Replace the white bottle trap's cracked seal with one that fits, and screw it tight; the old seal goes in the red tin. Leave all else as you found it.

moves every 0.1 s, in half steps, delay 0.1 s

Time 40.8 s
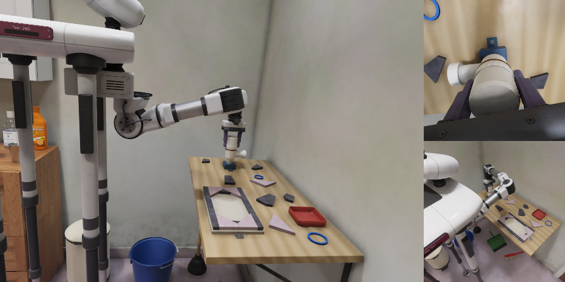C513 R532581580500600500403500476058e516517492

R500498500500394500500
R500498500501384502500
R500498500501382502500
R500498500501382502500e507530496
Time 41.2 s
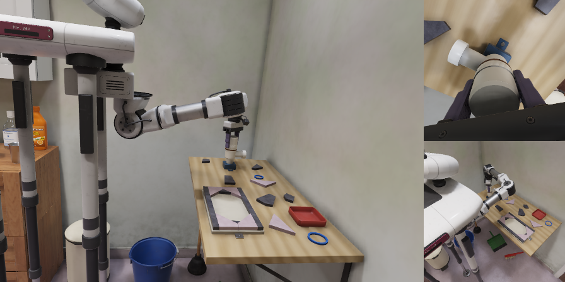C513 R532581580500600500442500419057e517520491

R500498500501382502500
R500498500501382502500
R500498500501382502500
R500498500501384502500
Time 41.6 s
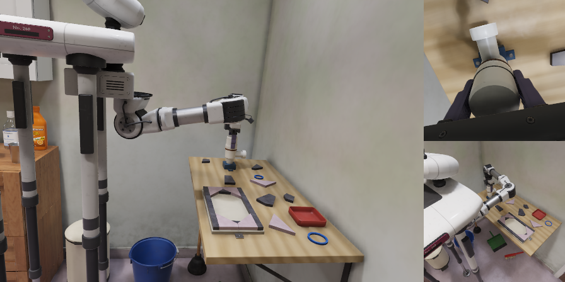C513 R532581580501600500522500402057e519525491

R500498500501384502500
R498498501499382502500
R498498501499382502500
R498498501499382502500
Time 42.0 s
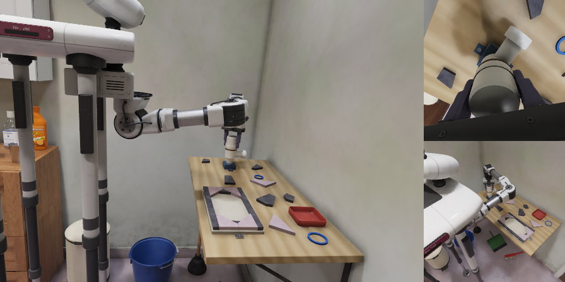C513 R532581580501600500587500450057e519528491

R498498501501382502500
R498498501499382502500
R498498501499382502500
R498498501499382502500e502520501
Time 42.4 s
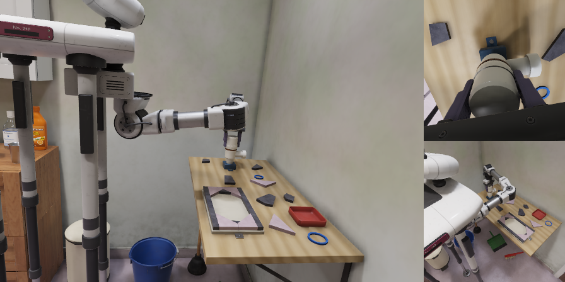C513 R532581580501600500595499531057e520531491

R498498501499382502500
R498498501499382502500
R498498501499382502500
R498498501499382502500
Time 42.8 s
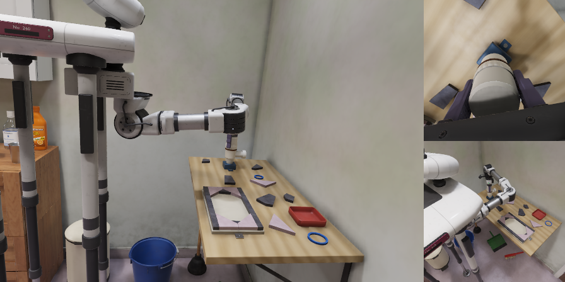C513 R532581580501600501540499592057e520534491

R498498501499382502500
R498498501498382501500
R498498501498384501500
R498498501498384501500
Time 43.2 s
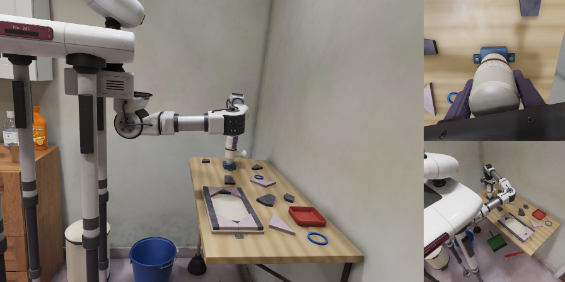C513 R532581580500600501459499591057e520536491

R498498501498390501511
R498498501498428501500
R498500501498470501500
hold
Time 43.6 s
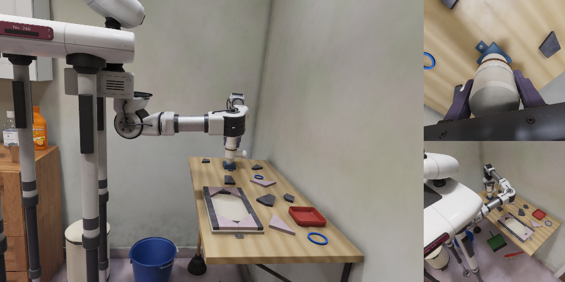C513 R532581580500600501410500543057e520537491

R500500500
hold
R502500499500508500500
R500500500500546500500e500504500
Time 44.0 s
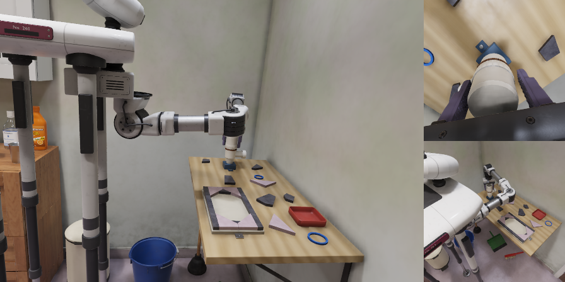C513 R532581580500600500408500540068e520536492

R500500500499586498500
R500500500499608498500
R500500500500612500500
R499500498500614500500
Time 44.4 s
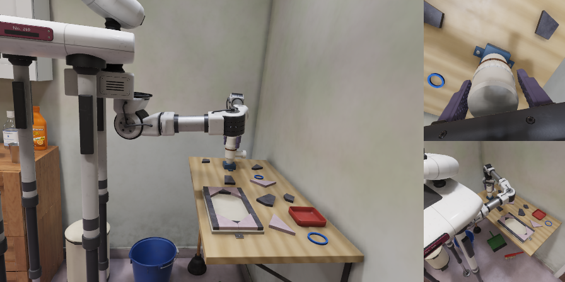C513 R532581580500600500439500579068e520536492

R500500500500612500500
R500500500500612500500
R500500500500612500500
R500500500500614500500e499496498
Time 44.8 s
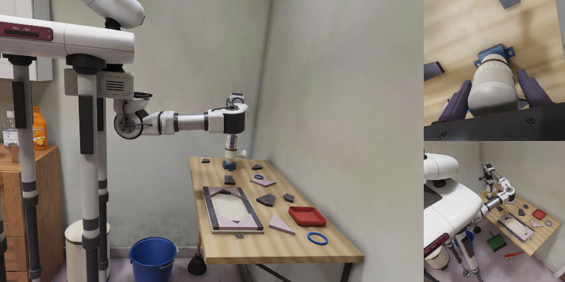C513 R532581580500600500514500599068e520534492

R500500500500614500500
R500500500499612498500
R500498500499612498500
R500498500500612500500
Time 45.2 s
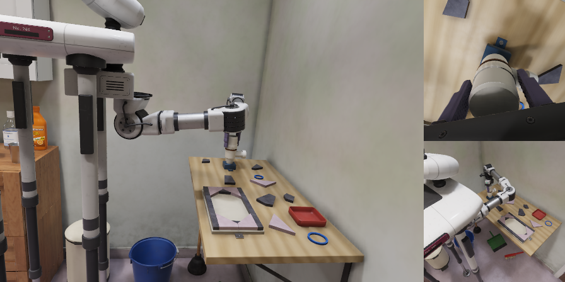C513 R532581580500600500581500558068e520532491

R500500500500614500500
R500500500499614498500
R500500500499612498500
R500500500500612500500e499494496
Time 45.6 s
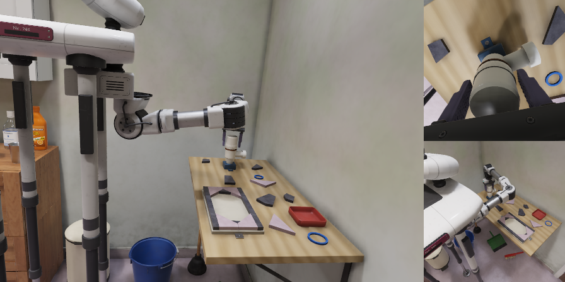C513 R532581580500600500598500482068e519529491

R500500500500612500500
R500500500500612500500
R500500500499612498500
R500500500499614498500
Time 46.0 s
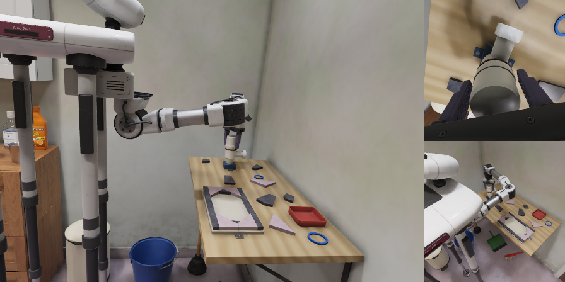C513 R532581580500600500556500417068e519527491

R500500500499614498500
R500500500500612500500
R500500500500612500500
R500500500500612500500
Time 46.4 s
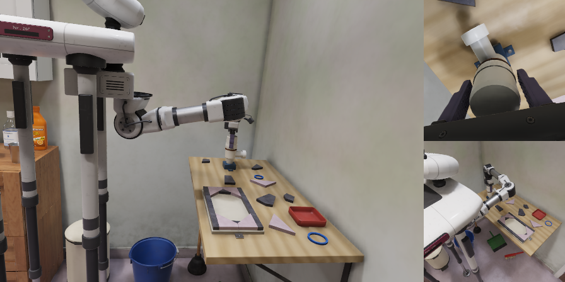C513 R532581580500600500479500402068e518523491

R500500500500612500500
R500500500500614500500
R500500500500606500500
R500500500499568498500e496490501
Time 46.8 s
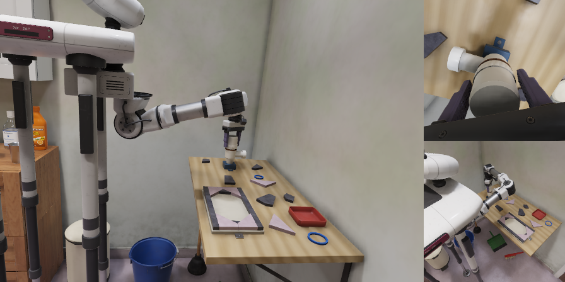C513 R532581580500600500415500448068e517518491

hold
R500500500500504500500
R500498500500500500460
R500498500500500500460
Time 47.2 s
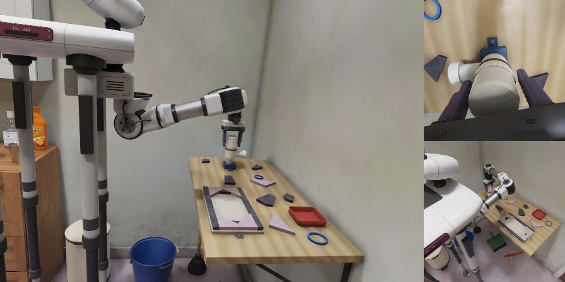C513 R532581580500600500403500475068e516517492

R500500500500500500460
hold
R500500500500500500460
R500500500500500500490
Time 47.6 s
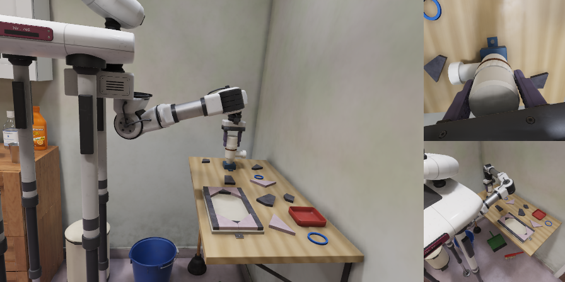C513 R532581580500600500403500476058e516517491

R500500500500500500490
R500500500500500500490
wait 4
R500500500500456500500
R500500500501410502500
R500500500501388502500
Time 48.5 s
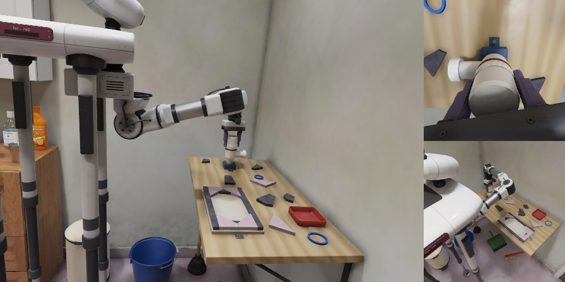C513 R532581580500600500410500457058e516517491

R500500500501388502500
R500500500501388502500
R500500500501386502500
R500500500500386500500
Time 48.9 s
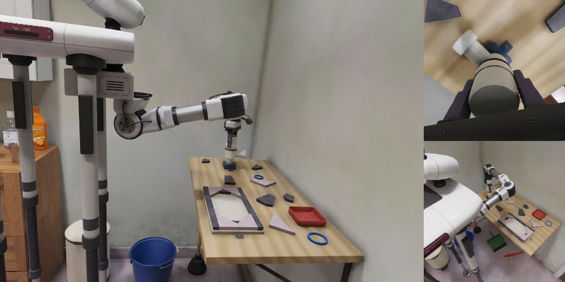C513 R532581580500600500468500405058e518522491

R500500500498388501500
R500500500498388501500
R500500500500388500500e506522505
R500500500500386500500
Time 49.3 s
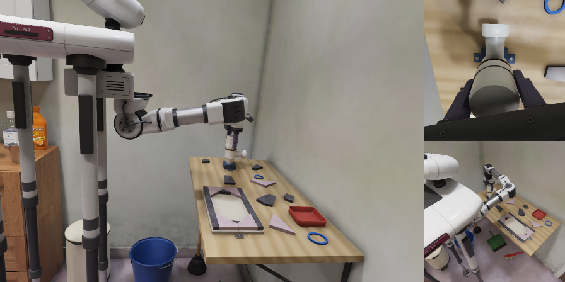C513 R532581580500600500546500411058e519525491

R501500502498386501500
R501500502498386501500
R501500502500388500500
R501500502500388500500
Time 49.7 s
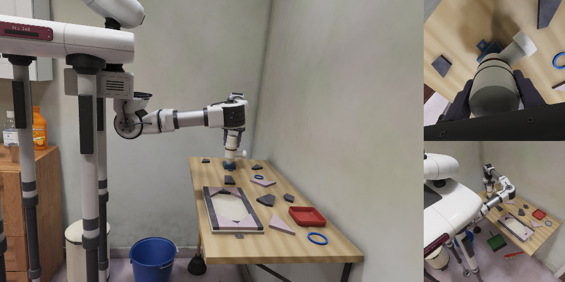C513 R532580580500600500596500472058e519529491

R499500502500388500500
R499500502501386502500
R499500502501386502500
R499500502501386502500e502518501
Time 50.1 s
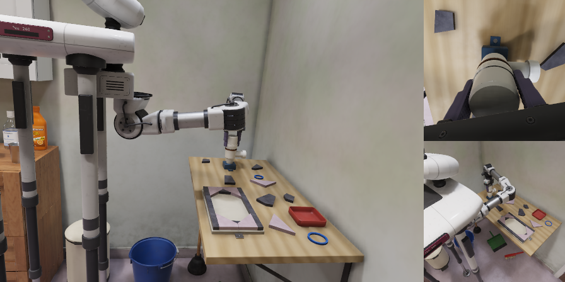C513 R532580580500600500587500549058e520531491

R498500501501386502500
R498500501501386502500
R498500501499388502500
R498500501499388502500
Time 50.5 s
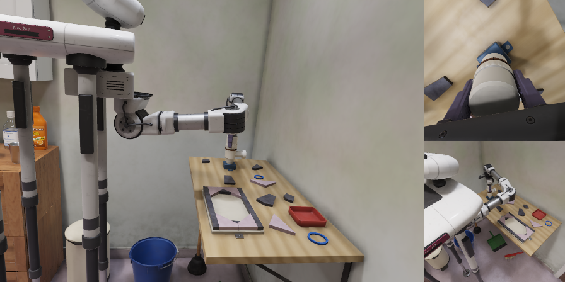C513 R532580580501600500525500597058e520534491

R498500501499386502500
R498500501499386502500
R498500501498388501500
R498500501498388501500e501514504
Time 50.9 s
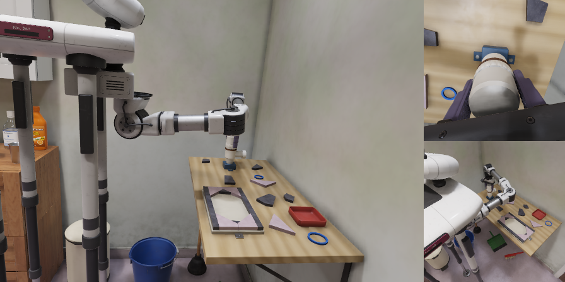C513 R532580580500600500448500585058e520535491

R498500501498394501510
R498500501498430501500
hold
hold
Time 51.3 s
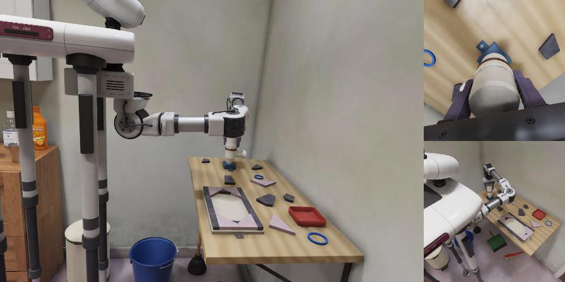C513 R532580580500600500409500541058e520537492

R500500500500500500500
hold
R502500499500508500500
R500500500500546500500
